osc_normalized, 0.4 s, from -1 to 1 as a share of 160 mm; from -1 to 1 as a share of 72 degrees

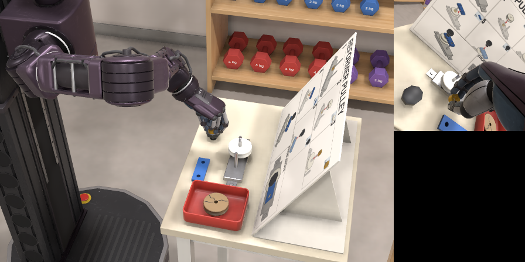R 428 -64 86, 3 0 -100, 100 -5 3, 10, tips 13 27 105, 20 48 105, 5 50 105, -8 34 50, -18 34 45. Base. Camera 643 -1116 1063, -17 72 -68, 98 21 -3

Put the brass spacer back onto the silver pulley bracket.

[0.352, 0.011, -0.008, 0.001, -0.001, -0.001, 1.00, 0.003, 0.014, -0.006, -0.002, -0.013, -0.006, 0.000, 0.000, 0.000, 0.000, 0.003, -0.007, -0.001, 0.006, -0.010, 0.000, 0.000, 0.000]
